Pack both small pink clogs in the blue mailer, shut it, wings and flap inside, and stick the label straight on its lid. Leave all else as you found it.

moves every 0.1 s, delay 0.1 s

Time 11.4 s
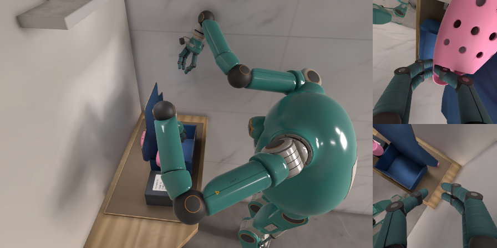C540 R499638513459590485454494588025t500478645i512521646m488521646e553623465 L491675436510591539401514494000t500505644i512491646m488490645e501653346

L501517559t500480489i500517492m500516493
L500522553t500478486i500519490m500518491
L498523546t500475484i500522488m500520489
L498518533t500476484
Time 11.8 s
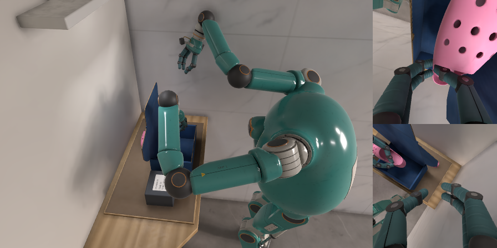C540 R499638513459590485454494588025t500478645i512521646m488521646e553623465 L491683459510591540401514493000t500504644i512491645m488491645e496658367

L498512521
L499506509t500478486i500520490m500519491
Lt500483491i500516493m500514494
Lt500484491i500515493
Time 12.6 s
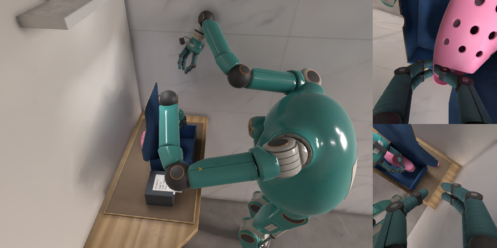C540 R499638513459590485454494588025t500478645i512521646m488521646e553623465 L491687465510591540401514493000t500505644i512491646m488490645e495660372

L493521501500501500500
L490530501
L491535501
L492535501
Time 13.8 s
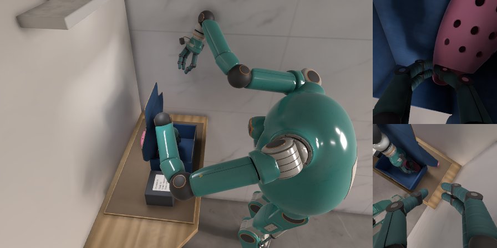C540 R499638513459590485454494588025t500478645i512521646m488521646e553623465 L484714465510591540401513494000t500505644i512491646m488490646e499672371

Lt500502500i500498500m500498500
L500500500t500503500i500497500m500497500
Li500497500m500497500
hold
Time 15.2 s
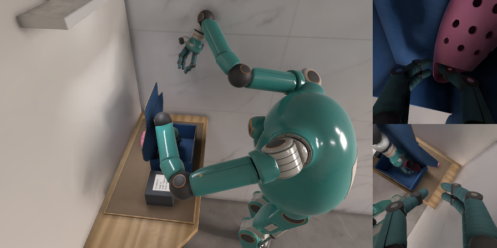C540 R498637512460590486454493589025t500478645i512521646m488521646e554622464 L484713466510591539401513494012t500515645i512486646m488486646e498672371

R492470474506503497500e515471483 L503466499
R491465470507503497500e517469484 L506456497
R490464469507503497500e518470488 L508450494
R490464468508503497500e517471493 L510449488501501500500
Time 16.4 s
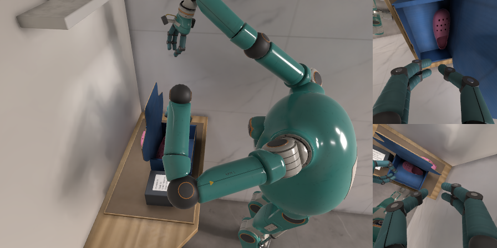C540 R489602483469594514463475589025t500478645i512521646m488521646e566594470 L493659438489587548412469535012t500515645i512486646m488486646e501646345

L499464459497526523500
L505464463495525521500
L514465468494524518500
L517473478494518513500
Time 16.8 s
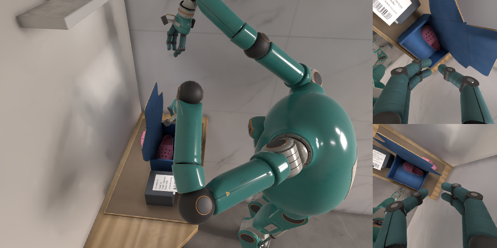C540 R489602482468594513463475589025t500478645i512521646m488521646e566594470 L496644421480585549444449565012t500515645i512486646m488486646e509638333

L515483488496511508500
L509492495498506504500
L503497498
hold
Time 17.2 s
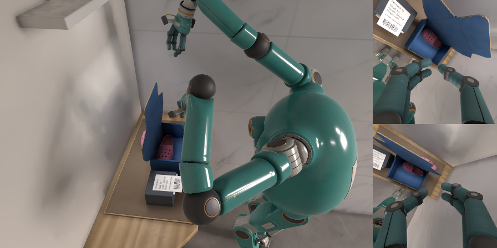C540 R489602483468594513463475589025t500478645i512521646m488521646e566594470 L500639418479585548456448573012t500515645i512486646m488486646e510635331

hold
hold
B500502496
B500507488
B500513477
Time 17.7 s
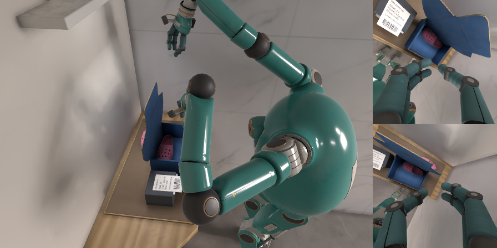C540 R490602483468594513464475590025t500478645i512521646m488521646e566594470 L500639419479585548456448573012t500515645i512486646m488486646e510635331

B500518467
B500523458
B500527450
B501531444
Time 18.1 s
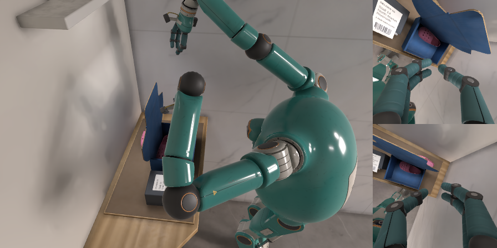C540 R492602488470594517473475593025t500478645i512521646m488521646e567594467 L495639423485585550464448578012t500515645i512486646m488486646e498635335

B501534439
B501535435
B501536434
B501536434
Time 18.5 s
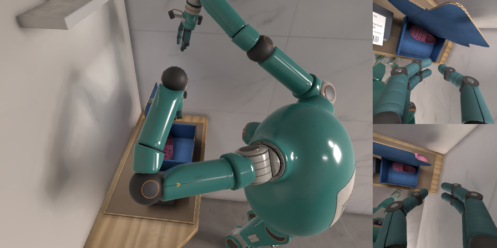C540 R498602497474594522491475596025t500478645i512521646m488521646e567594463 L489639432494585552479448583012t500515645i512486646m488486646e476635345

B501535436
B501533439
B501531444
B501527450
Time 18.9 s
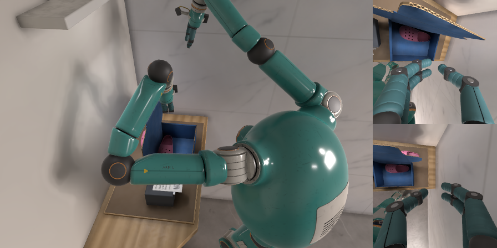C540 R505602504478594527510475596025t500478645i512521646m488521646e567594457 L484639443504585552495448585012t500515645i512486646m488486646e455635360

B501523458
B500518467
B500512477
B500506487
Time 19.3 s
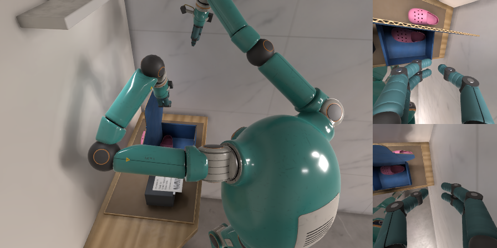C540 R511602509482594529522475594025t500478645i512521646m488521646e566594454 L482639450511585551506448585012t500515645i512486646m488486646e441635373

hold
hold
hold
hold
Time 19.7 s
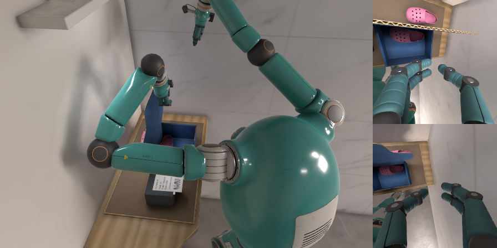C540 R512602509482594529522475594025t500478645i512521646m488521646e566594454 L483639451511585551507448585012t500515645i512486646m488486646e440635374

hold
hold
hold
L495492502498502502500t500504500i500496500m500496500
L489484504496504505500t500507500i500494500m500493500e502486512
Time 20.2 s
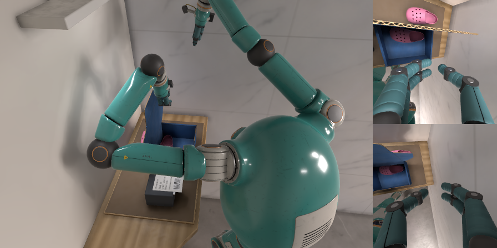C540 R512602509482594529522475594025t500478645i512521646m488521646e566594454 L482639451511585551507448585012t500515645i512486646m488486646e440635374

L481475508493508509500t500506500e505474517
L474469510490511512500e508467522
L471468512490514513500e510468526
L470475515490514513500e511472526
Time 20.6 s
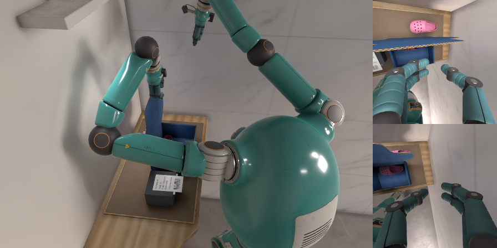C540 R512602509482594529522475594025t500478645i512521646m488521646e566594454 L473627454505592539525461589024t500521646i512480646m488480646e443622385

L468482519490515512500e512473520
L466490522490517512500e513473516
L464505526491520512500e511480513
L465520530492522511500e509486513
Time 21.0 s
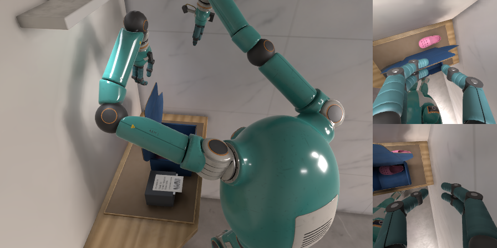C540 R512602509482594530522475594025t500478645i512521646m488521646e566593454 L461621461497597526548479585025t500522646i512480646m488479646e447613391

L471535530494524510500e505493509
L478547527495526509500e499507507
L487553522497526508500e494517504
L493556518499524506500e492520500
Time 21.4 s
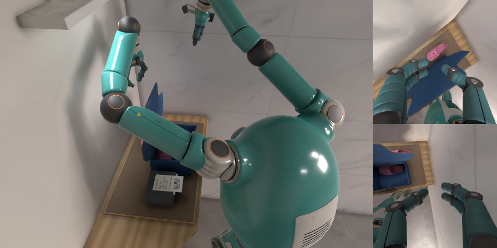C540 R512602509482594529522475594025t500478645i512521646m488521646e566594454 L447637474491598516580498560025t500522646i512480646m488479646e449613397

L496554514502523505500
L498554512503523504500
L499552511504522503500
L498551510506521503500
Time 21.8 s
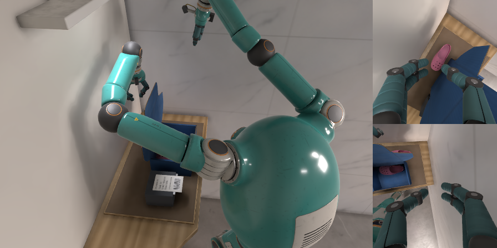C540 R512602509482594529522475594025t500478645i512521646m488521646e566594454 L446658480490597521594502533025t500522646i512480646m488479646e446620395

L499550508508521503500
L499549507509521503500
L499547507510520503500
L499546507511518503500
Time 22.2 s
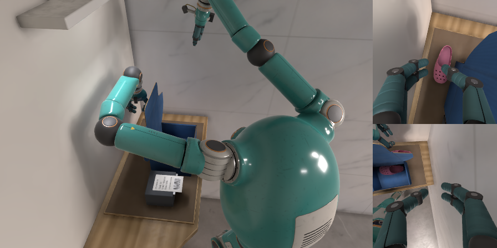C540 R512602509482594529522475594025t500478645i512521646m488521646e566594454 L446682484495594535600506498025t500522646i512480646m488479646e442632388

L498543506511515503500
L499539505509513502500
L500529504507509502500
L500519503504505501500
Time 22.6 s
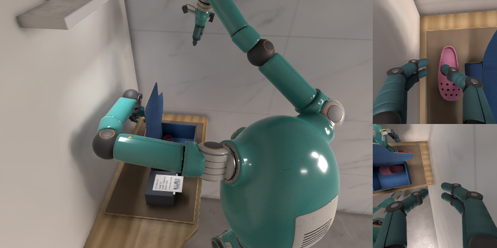C540 R512602509482594529522475594025t500478645i512521646m488521646e566594454 L445700487501587548597511478025t500522646i512480646m488479646e440640384

L500509501502503500500
L500503500501501500500
hold
hold
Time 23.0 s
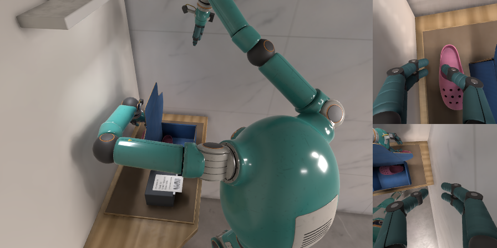C540 R512602509482594529522475594025t500478645i512521646m488521646e566594454 L445703488503586551596512474025t500522646i512480646m488479646e440641384

L502505502496501499500
L505510504493502498500
L507517506491503497500
L507521507491503497500
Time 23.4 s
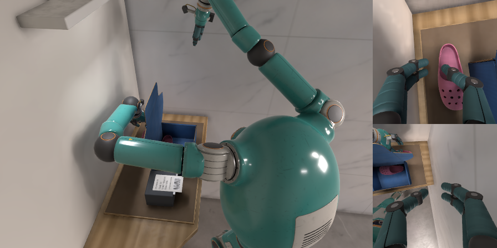C540 R512602509482594529522475594025t500478645i512521646m488521646e566594454 L446705488505588547596509473025t500522646i512480646m488479646e440642387

L505520506494502498500
L502517504
L501513502499500500500
L501509501
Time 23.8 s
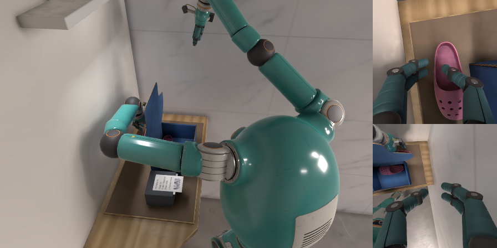C540 R512602509482594529522475594025t500478645i512521646m488521646e566594454 L449714491509592538595504469025t500522646i512480646m488479646e442646394

L500504501
hold
hold
Lt500496500i500503500m500503500
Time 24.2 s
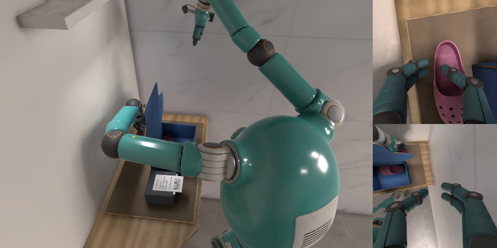C540 R512602509482594529522475594025t500478645i512521646m488521646e566594454 L449716491509592538595504469025t500522646i512480646m488479646e442648395

Lt500495500i500504500m500504500
L500500500t500495500
Lt500495500i500504500m500504500
Lt500495500i500504500m500504500
Lt500495500i500504500m500504500
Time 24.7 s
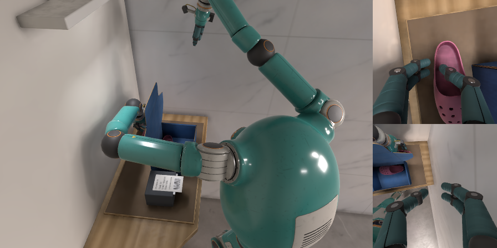C540 R512602509482594529522475594025t500478645i512521646m488521646e566594454 L449716491509592538595504469016t500516646i512484646m488483646e442648395

Lt500495500i500504500m500504500
Lt500495500i500504500m500504500
Lt500495500i500504500m500504500
Lt500495500i500504500m500504500
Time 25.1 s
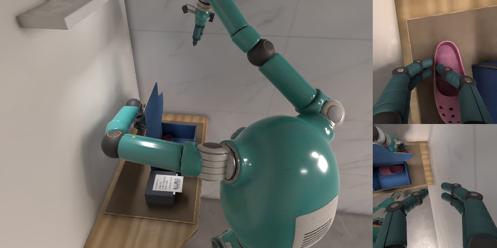C540 R512602509482594529522475594025t500478645i512521646m488521646e566594454 L449716491509592538595504469005t500510646i512488646m488488646e442648395

Li500504500m500504500
Lt500500499i500499500m500504500
Lt500489494i500508496m500507497
Lt500478487i500517492m500515492
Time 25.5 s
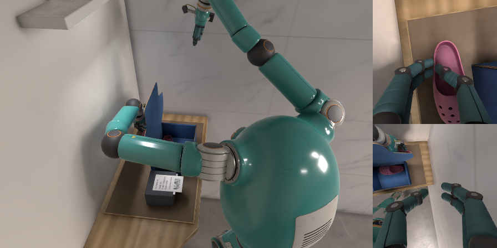C540 R512602509482594529522475594025t500478645i512521646m488521646e566594454 L449716491509592538595504469000t500507645i512490646m488491647e442648395

Lt500470480i500523488m500522488
Lt500472481
hold
Lt500473482
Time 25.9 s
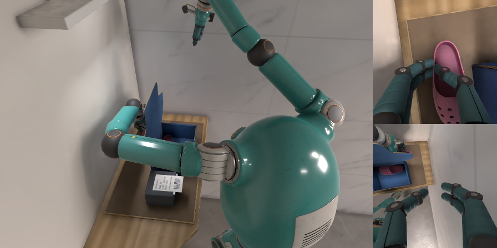C540 R512602509482594529522475594025t500478645i512521646m488521646e566594454 L449716491509592538595504469000t500505644i512492646m488492646e442648395

hold
L500499500
L500495500
L500487500
L500475499
L499462499
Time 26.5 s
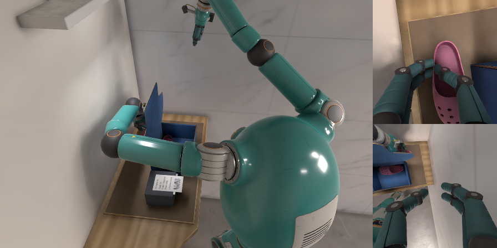C540 R512602509482594529522475594025t500478645i512521646m488521646e566594454 L449712491509592538595504469000t500505644i512492646m488492646e442645394

L498450498500500499500
L498442497
L498437496
L498435496e503473498
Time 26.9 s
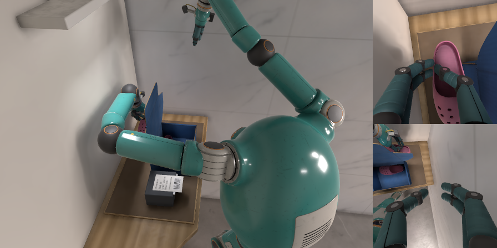C540 R512602509482594529522475594025t500478645i512521646m488521646e566594454 L448693490509592538595503469000t500505644i512492646m488492646e442638393

L498435496
L499435497
L499436497
L499436496
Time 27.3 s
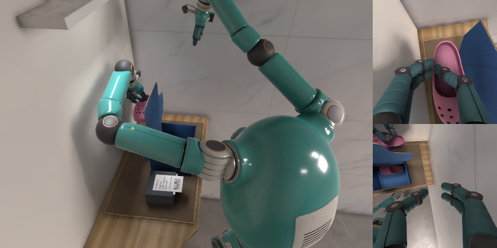C540 R512602509482594529522475594025t500478645i512521646m488521646e566594454 L447662488509592538595503469000t500505644i512492646m488492646e444625394

L500436496500499500500
L502436495
L504438493t500474483m500522488
L505444492e514474511
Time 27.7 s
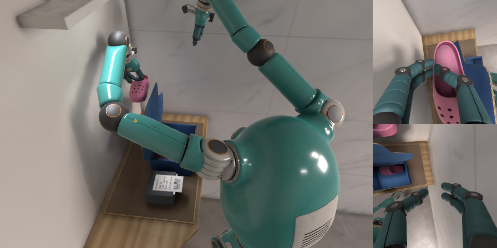C540 R512602509482594529522475594025t500478645i512521646m488521646e566594454 L447637486509592538595503470000t500505644i512492646m488492646e447618397

L505458493e512478507
L504473495e509484505
L502488498
L500496500
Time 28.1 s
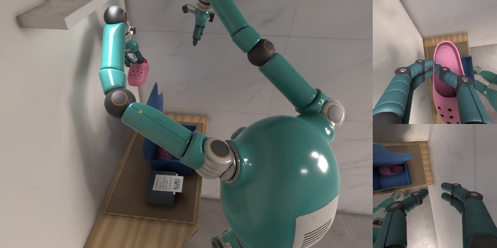C540 R512602509482594529522475594025t500478645i512521646m488521646e566594454 L449619483509592538595504470000t500505644i512492646m488492646e452609401

hold
hold
B499499500
B492497501
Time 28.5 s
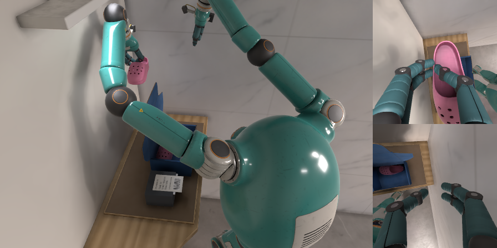C540 R511602509482594529522475594025t500478645i512521646m488521646e566593454 L449618483509592538595504470000t500505644i512492646m488492646e453608401

B479492504
B465486506
B454482507
B448480508
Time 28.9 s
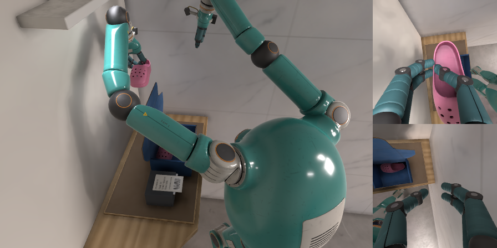C540 R516603504482594529521475595025t500478645i512521646m488521646e572594448 L453619477509592538596503471000t500505644i512492646m488492646e459608394

B448480508
B455482507
B466487505
B480492503
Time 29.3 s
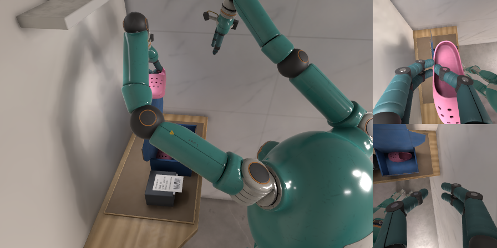C540 R534602483481594529519475595025t500478645i512521646m488521646e591593430 L472617455507592539596504473000t500505644i512492646m488492646e479608373

hold
L496502503t500474484m500523487
hold
hold
